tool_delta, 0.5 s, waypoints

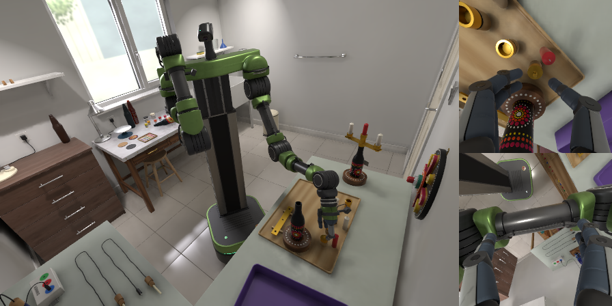R -241 279 903, 0 100 0, 28 0 -96, 126, tips 0 -75 146, 12 74 147, -12 74 147. L 304 810 590, 0 100 0, -4 0 -100, 41, tips 0 30 145, 12 -29 146, -12 -29 147. Base. Camera 1662, -7 53 85, 99 13 0

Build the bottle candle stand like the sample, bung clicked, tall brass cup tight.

R500500500500500500500 L498501541500499500499t500499500i500500500m500500500 B500500500
